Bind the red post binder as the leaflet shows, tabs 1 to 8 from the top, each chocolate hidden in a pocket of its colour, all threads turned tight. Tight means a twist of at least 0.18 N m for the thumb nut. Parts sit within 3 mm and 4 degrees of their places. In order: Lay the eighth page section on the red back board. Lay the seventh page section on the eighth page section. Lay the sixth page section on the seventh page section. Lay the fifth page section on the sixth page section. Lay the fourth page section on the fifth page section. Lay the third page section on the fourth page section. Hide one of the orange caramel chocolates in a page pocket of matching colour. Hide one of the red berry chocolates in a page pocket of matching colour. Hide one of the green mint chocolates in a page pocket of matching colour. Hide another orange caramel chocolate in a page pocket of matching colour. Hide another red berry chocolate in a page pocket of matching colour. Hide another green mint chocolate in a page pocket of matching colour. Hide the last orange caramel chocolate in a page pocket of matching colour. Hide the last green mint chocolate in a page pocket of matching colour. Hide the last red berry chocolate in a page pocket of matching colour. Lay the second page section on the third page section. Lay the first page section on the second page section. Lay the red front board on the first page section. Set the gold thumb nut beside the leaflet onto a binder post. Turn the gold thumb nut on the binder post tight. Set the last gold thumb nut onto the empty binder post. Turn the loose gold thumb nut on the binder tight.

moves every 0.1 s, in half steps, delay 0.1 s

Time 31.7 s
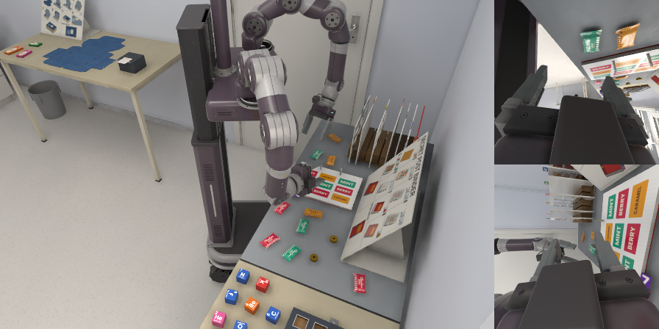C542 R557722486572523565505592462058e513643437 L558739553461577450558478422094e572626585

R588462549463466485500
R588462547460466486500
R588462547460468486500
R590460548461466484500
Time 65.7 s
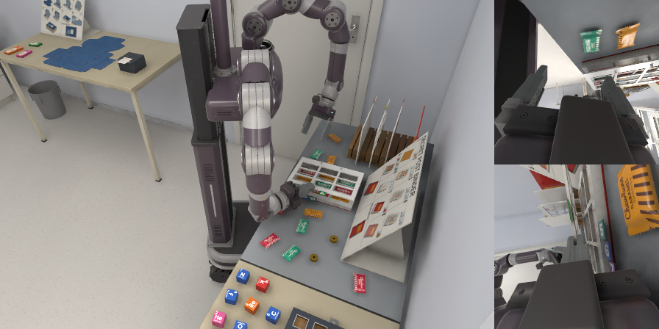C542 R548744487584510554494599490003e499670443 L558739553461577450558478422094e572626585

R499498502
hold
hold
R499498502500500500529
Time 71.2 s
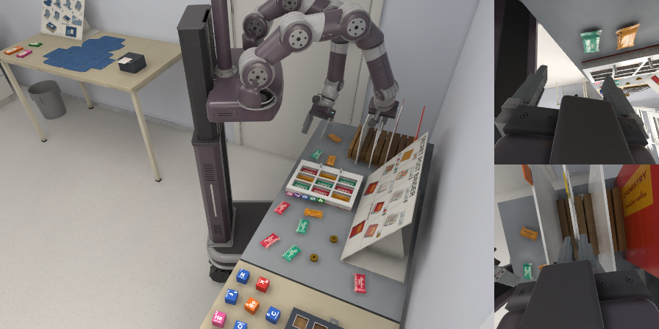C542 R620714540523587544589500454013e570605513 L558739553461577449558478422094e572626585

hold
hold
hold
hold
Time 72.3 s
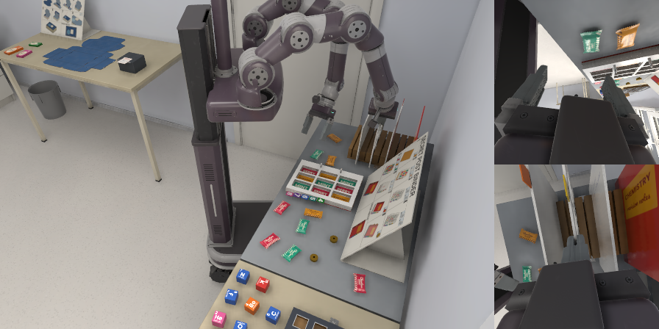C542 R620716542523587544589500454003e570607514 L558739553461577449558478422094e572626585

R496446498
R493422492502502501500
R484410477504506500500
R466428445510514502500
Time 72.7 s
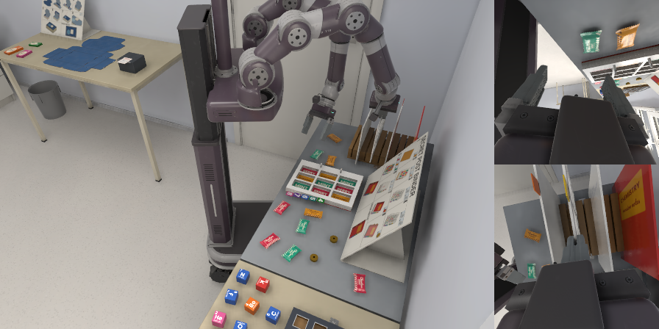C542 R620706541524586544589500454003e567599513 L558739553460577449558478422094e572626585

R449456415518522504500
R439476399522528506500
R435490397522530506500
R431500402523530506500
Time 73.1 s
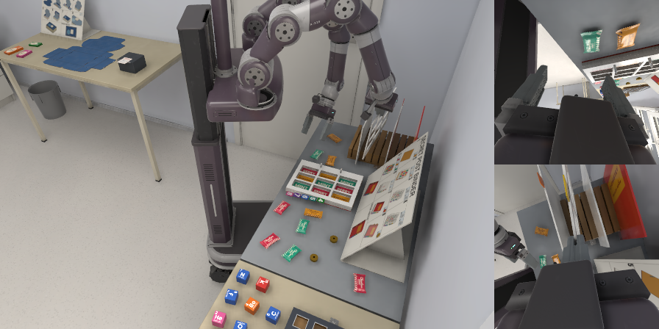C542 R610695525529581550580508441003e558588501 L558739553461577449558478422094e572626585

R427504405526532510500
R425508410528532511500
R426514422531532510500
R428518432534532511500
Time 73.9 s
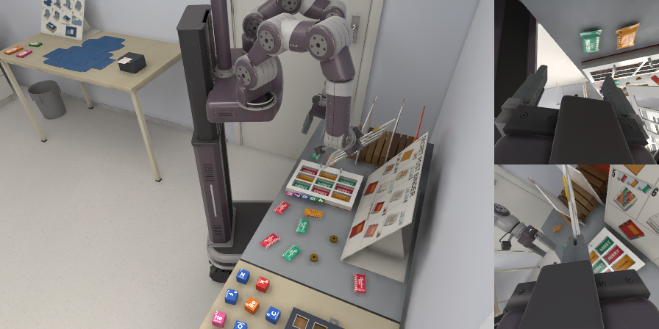C542 R580700492547559566542550425003e543598463 L558739553461577449558478422094e572626585

R450538488540526509500
R454542494541524508500
R454544499540524509500
R457544502538526509500
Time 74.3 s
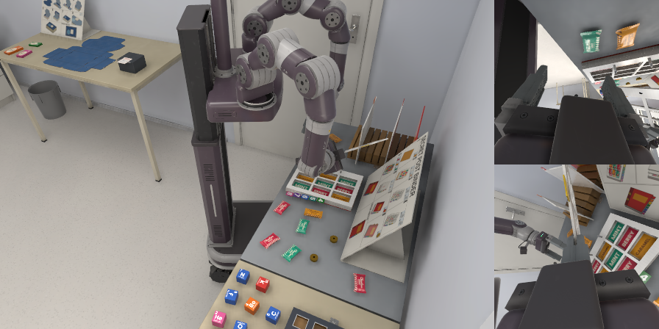C542 R570707488557543570526571435003e535616448 L558739553461577449558478422094e572626585

R456546504539526507500
R457546502539524507500
R456546500541524508500
R455550497540526509500
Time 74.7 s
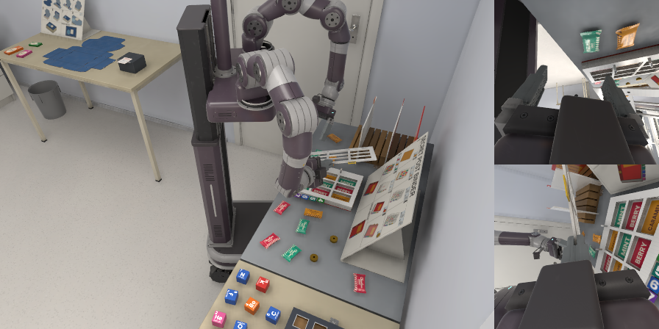C542 R560719488570523568510591460003e522638439 L558739553461577449558478422094e572626585

R456554495538526509500
R460560497532522506500
R466566498526518505500
R478558499515512505500
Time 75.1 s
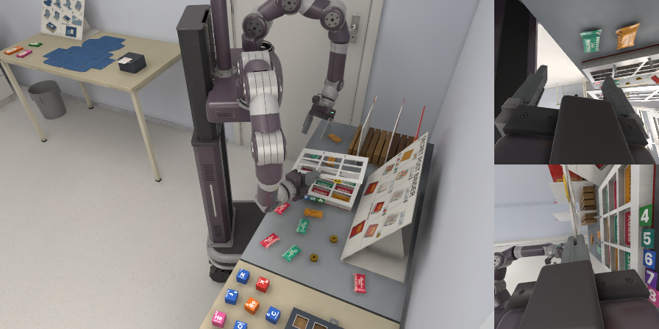C542 R551731487581508558500599487003e504660439 L558739553461577449558478422094e572626585

R492544498505506503500
R497524501
hold
hold
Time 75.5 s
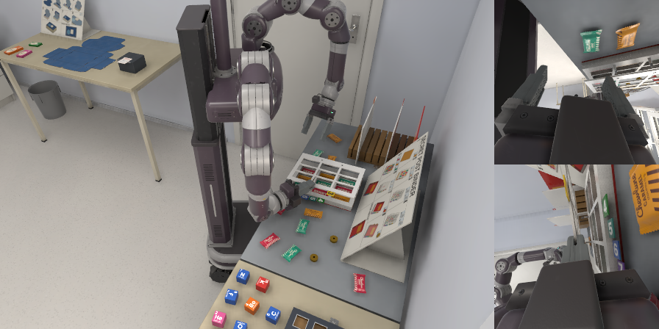C542 R548741487584505554498600495003e498671442 L558739553461577449558478422094e572626585

hold
R499500502
R500504500
R500506500
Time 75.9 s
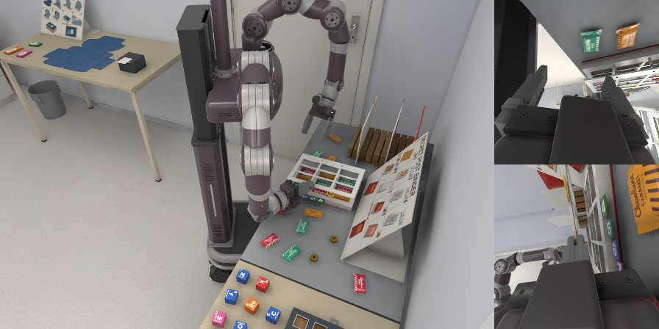C542 R548742487584505554497600495003e498671443 L558739553461577450558478422094e572626585

R499506502
R497508501
R497508501
R499504502495500502500
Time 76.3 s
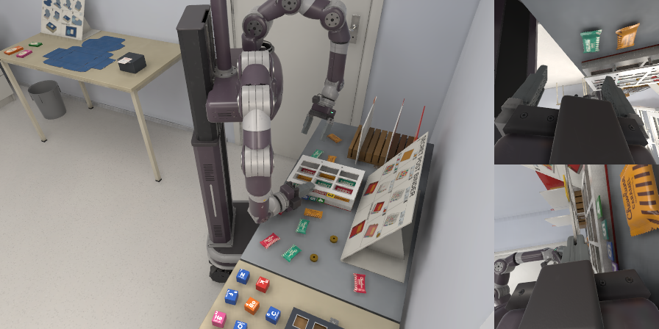C542 R548743487584505554498600495003e498673443 L558739553461577450558478422094e572626585

R499500502489500506500
R499498502488500508500
R500498504489500506500
R499500502489500504500
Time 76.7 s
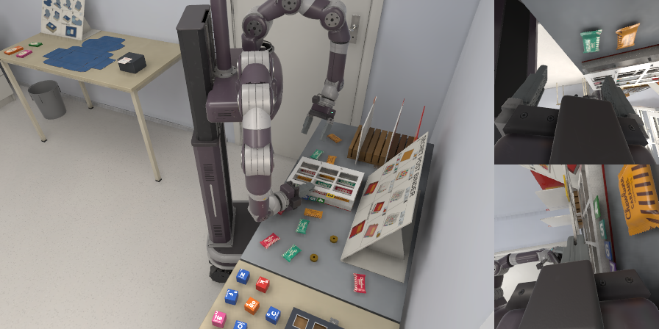C542 R548744487584510554495599490003e499671442 L558739553461577449558478422094e572626585

R499498502
hold
hold
R497498501500500500521
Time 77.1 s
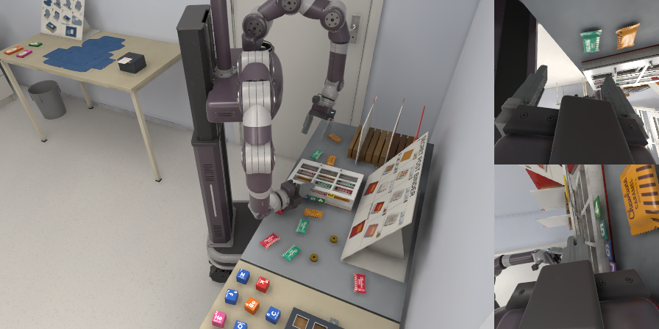C542 R548744487583515553492599485003e499669442 L558739553461577449558478422094e572626585

hold
hold
R499498502
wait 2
R496498500
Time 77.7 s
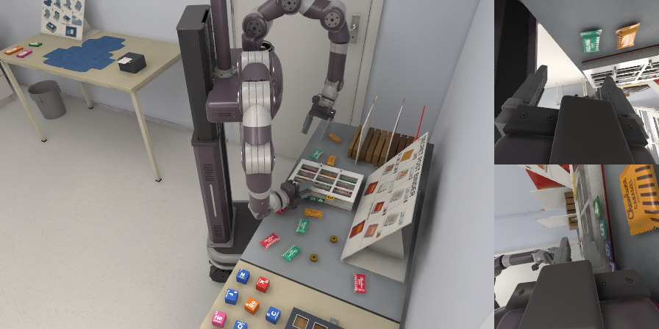C542 R548744487583515553492599485024e499669442 L558739553461577450558478422094e572626585

R481494489
R462488478
R453466472
R455438473
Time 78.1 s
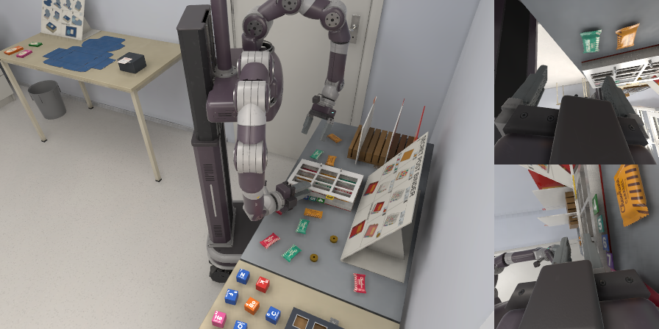C542 R543742483584515553492599485024e494667441 L558739553461577449558478422094e572626585

R470412484
R487394494
R494392499
R494398499
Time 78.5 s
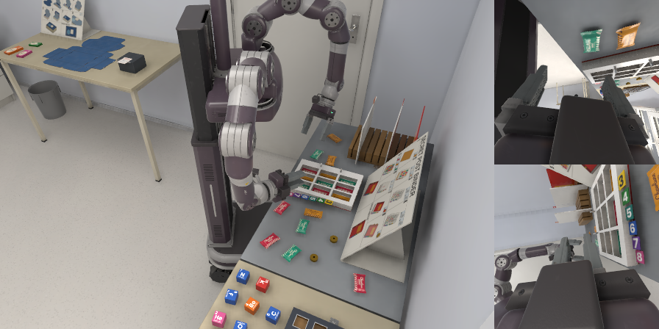C542 R537723480584515553492598485024e486649437 L558739553461577449558478422094e572626585

R496418500
R497444501
R497470501
hold
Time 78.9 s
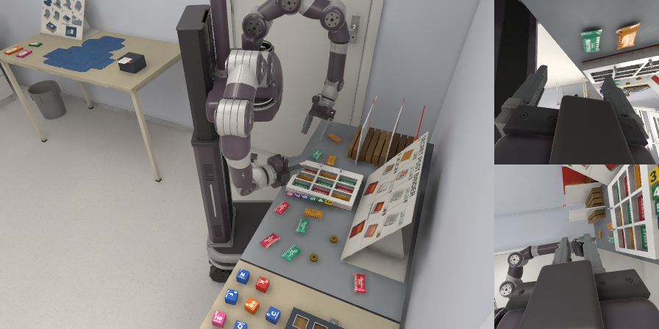C542 R537708480583515553492598485024e485632437 L558739553461577449558478422094e572626585

hold
hold
R502500501
R505506494495502502500
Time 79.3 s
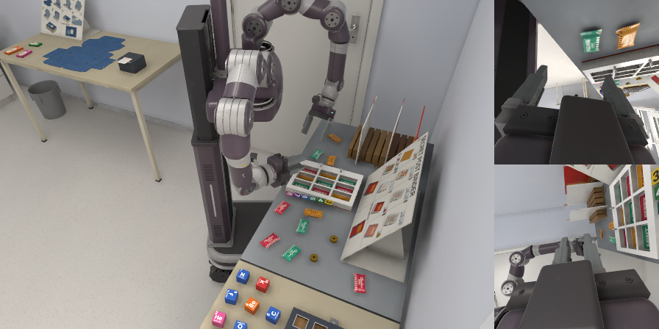C542 R536707480583514553492599485024e485631437 L558739553461577450558478422094e572626585

R512516479485506509500
R519526463475508515500
R525536445466510522500
R526544428457510526500
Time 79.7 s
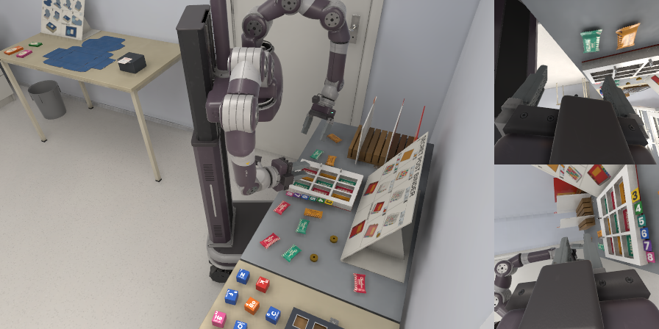C542 R540712473584528547483595472024e488629437 L558739553461577450558478422094e572626585

R524546414450512532500
R518544403444512540500
R510534397443510547500
R501520397445510552500
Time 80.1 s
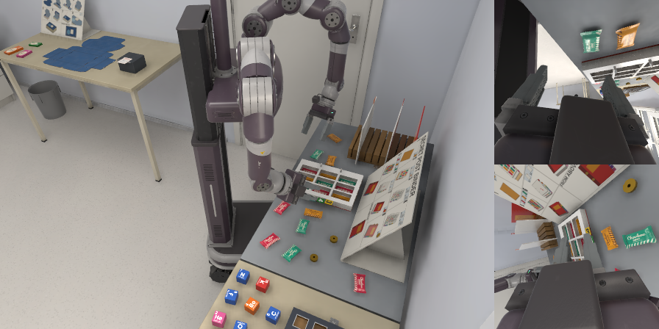C542 R545723453574564523458570443024e500619438 L558739553461577450558478422094e572626585

R492504406449508554500
R486486421457508555500
R482470443467508553500
R480456471477506551500
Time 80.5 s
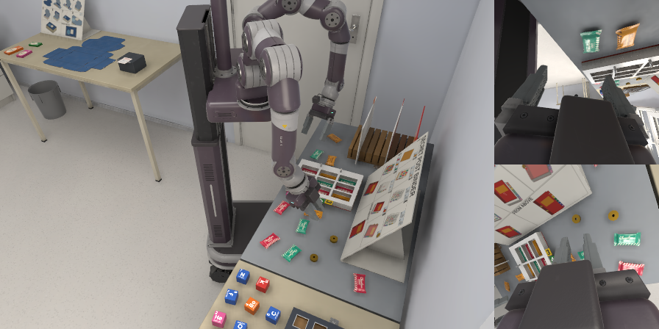C542 R543723434542590493435525429024e514604447 L558739553461577450558478422094e572626585

R483448499487506547500
R490444526497506540500
R499442546506506534500
R511436553512506527500
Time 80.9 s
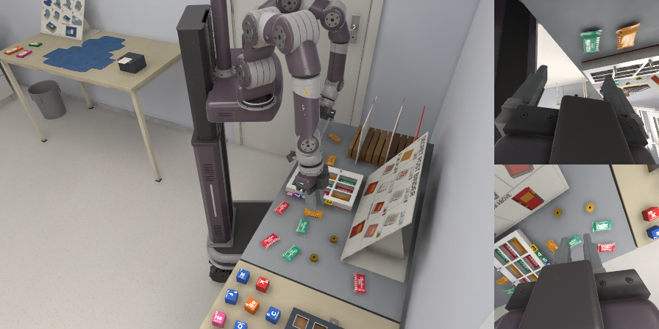C542 R541712435511598486428498430024e524590460 L558739553461577449558478422094e572626585

R524432557514506517500e536436536
R534426564517504512500
R545418569518504504500
R541436554514502498500
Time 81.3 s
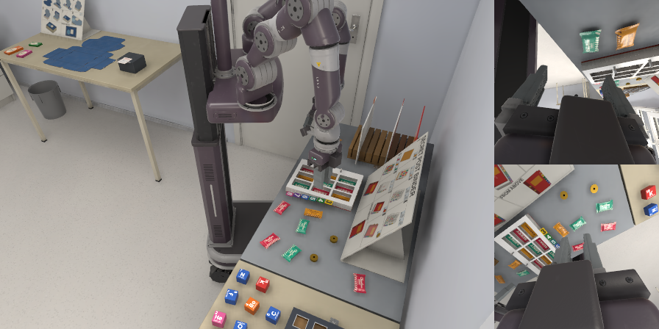C542 R547697446499600494426495433024e531576468 L558739553461577450558479422094e572626585

R525460531510500498500
R513478515
hold
R499498502503500499500
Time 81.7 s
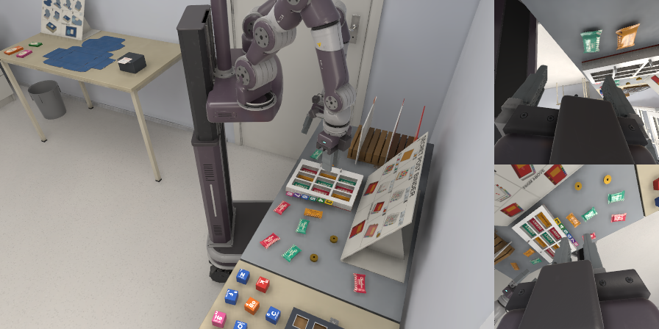C542 R552689451499600499426499433024e530570476 L558739553461577449558478422094e572626585

hold
R497498503
L501490507501502498460
L506472516502506496460
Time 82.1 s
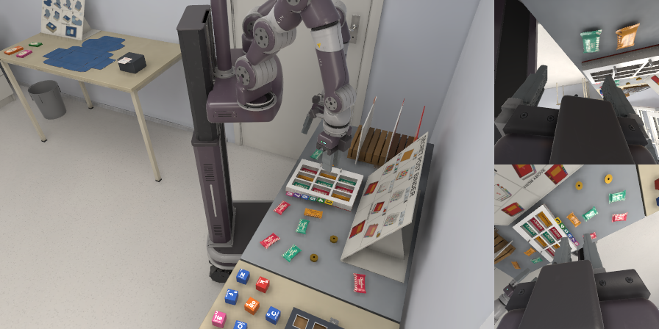C542 R552689451500600500426500433024e530570476 L558739553461577450558478421094e572626585

L517454534502514490460
L530446564506528483500
L542446590508538477500
L546450600509542476500
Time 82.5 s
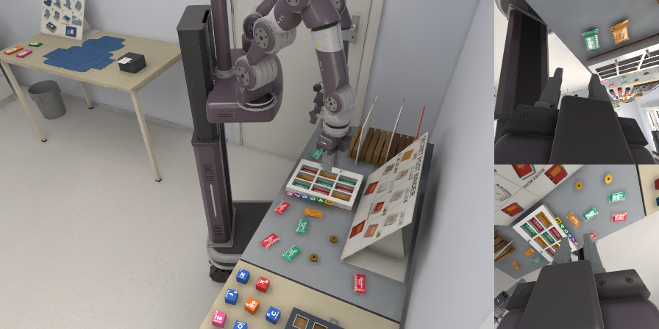C542 R552689451500600501426500433024e530571476 L563729564462582458543476413046e572616590

L550452602510544474500
L552450603513544473500
L554446604513546471500
L554446602513544473500
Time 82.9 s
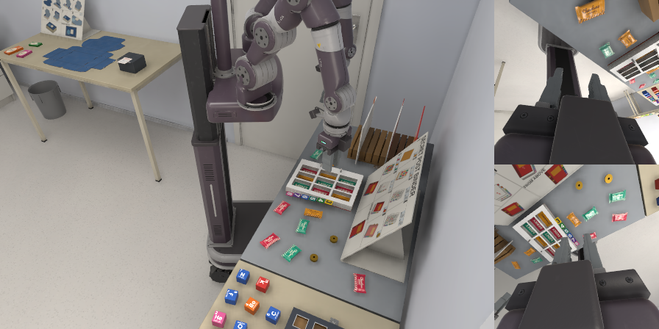C542 R552689451500600500426500433024e530571476 L575718586469592476508477403046e569602600

L554446604513544473500
L554446604513544473500
L554446602513544473500
L552448597512544475500
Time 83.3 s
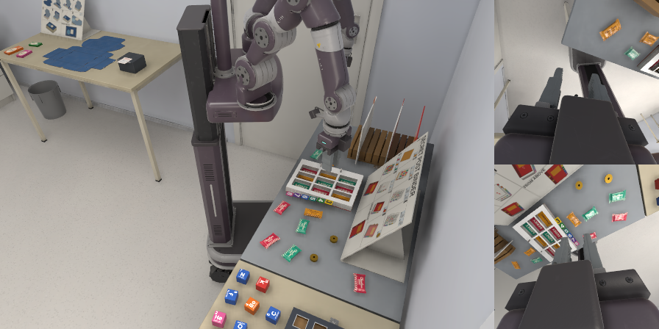C542 R552689451500600500426500433024e530571476 L587706608484598491472487405046e563591609

L547454585511538476500
L535466567508528482500
L524476544508518488500
L511488520505508494500
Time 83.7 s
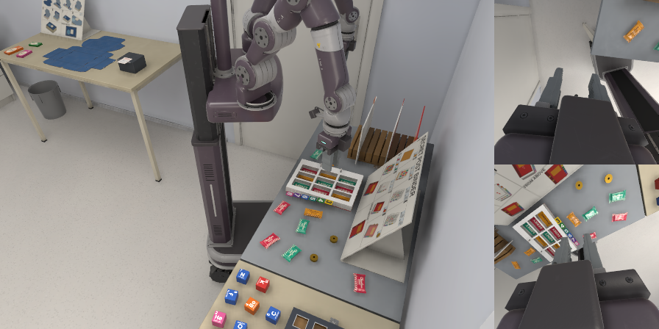C542 R552689451500600500426500433024e530571476 L596697625498600499448498415046e557585615

L502496505
hold
L499498502500500500500
hold
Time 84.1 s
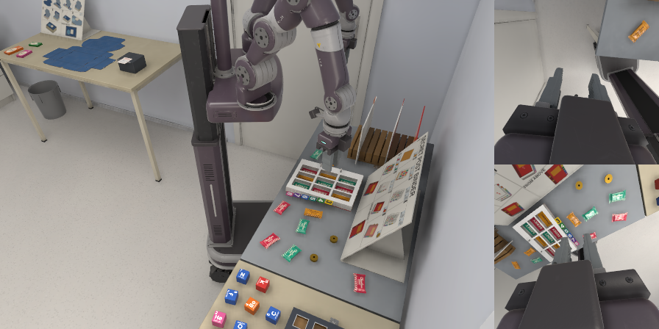C542 R552689451500600500426500433024e530571476 L597696626500600501446501416046e556584616

L497500501
B499500498
B494498488
B487495473
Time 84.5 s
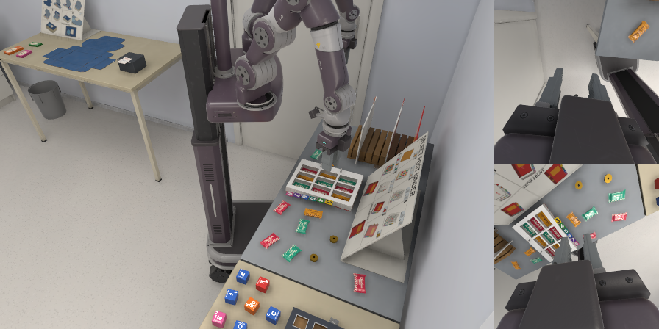C542 R551689451500600500425500433024e529571476 L598697625500600500445500416046e556584616

B480493458
B474492445
B469491436
B466490431
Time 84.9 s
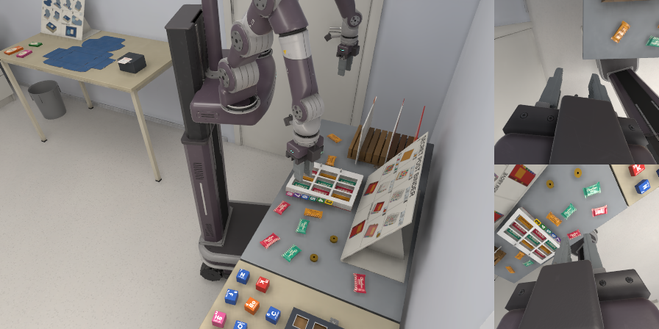C542 R525689441500600500417500445024e511570469 L596696607500600500434500425046e554584605

B467490432
B469491436
B473492443
B478493454
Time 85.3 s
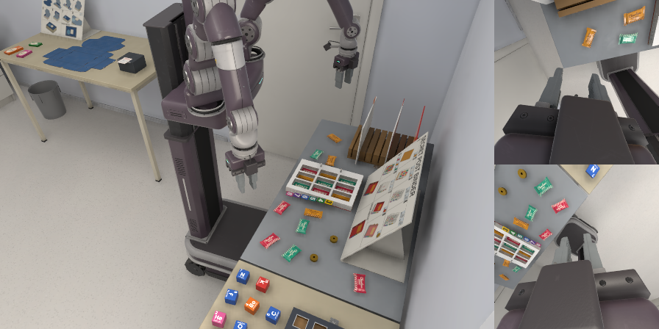C542 R486689432500600501407500462024e478571463 L589696581500600501420501440046e548584587

B484495467
B492497483
hold
hold
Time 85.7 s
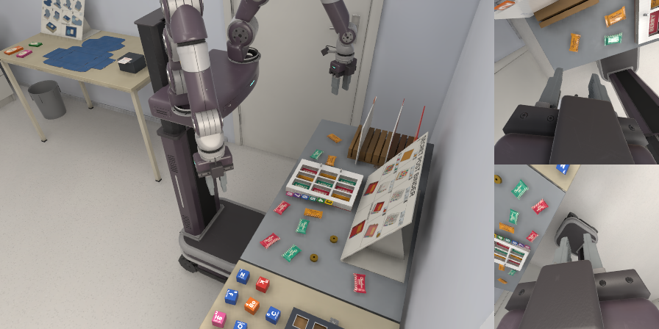C542 R469689431500600500404501470024e460571463 L584696571501600501415501447046e544584579

hold
hold
hold
L495496502
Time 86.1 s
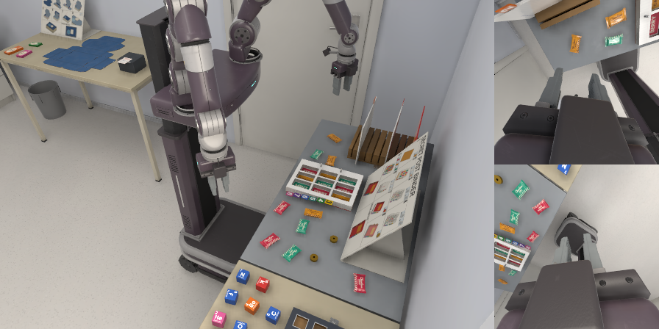C542 R471689431500600500405500470024e461571463 L585697571500600500415500447046e544584579

hold
hold
hold
R499502502 L499502502
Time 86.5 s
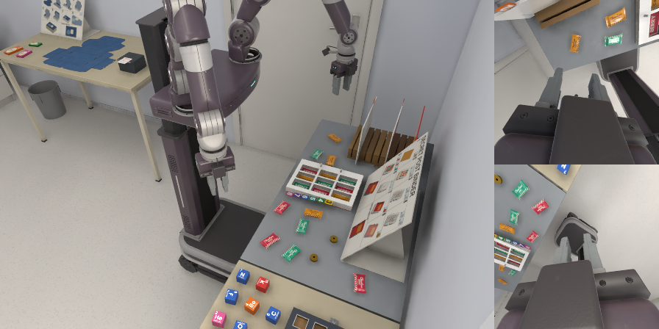C542 R470689431500600500405500470024e461571463 L585696571500600500415500447046e544584579

R497508503e500510500 L497508503e500510500
R497520501e499522502 L497520503e498522499
R497530501e499534502 L497530501e498534499
R499538502e500540500 L500538500e500540500
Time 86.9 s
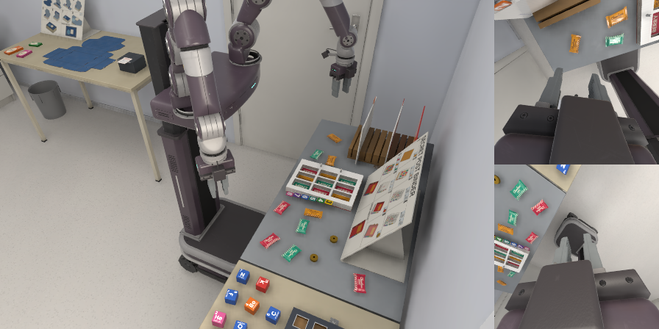C542 R470693431500600500405500470024e461573463 L585700571500600500416500447046e544587579

R499546502e503546495 L500548500e504546500
R499550502e503546493 L499550502e505548498
R499542502e502542496 L499544502e503544499
R499538502e500540500 L497538501e500540500
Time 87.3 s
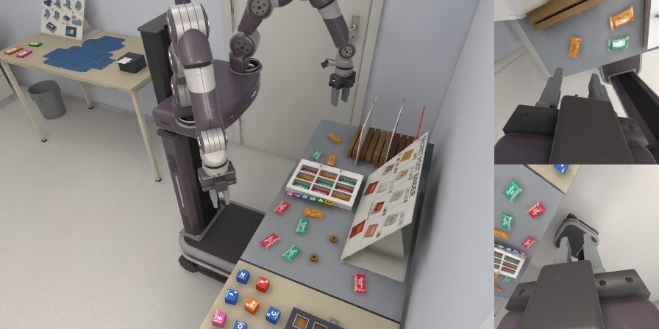C542 R470704431500600501405500470024e461583462 L585711571500600501415500447046e544596578

R497538501e500540500 L497536503e500538500
R497540501e500542500 L498540504e502540501
R500538500e500542500 L499540502e502542501
R500536500e499540502 L500538500e498542499
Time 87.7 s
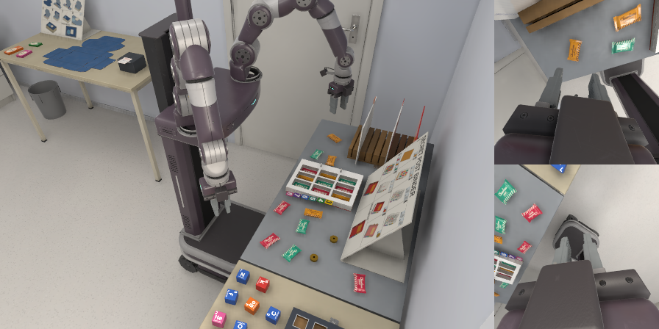C542 R470713431500600501405500470024e461592461 L585720571500600500416500447046e545605578

R499538502e500540500 L500536500e498540499
R497540503e501540498 L497538501e500540500
R497536501e500538500 L497538501e500540500
R499534502e499538502 L499536502e500538500
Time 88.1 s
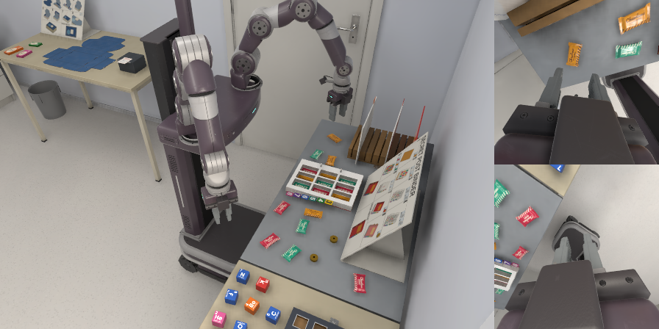C542 R470722431500600500405500470024e461601461 L585729571500600500415500447046e544614578

R499536502e499540502 L499536502e500538500
R499538502e500542500 L499540502e500540500
R499538502e500540500 L499540502e500542500
R499538502e500540500 L499538502e500540500
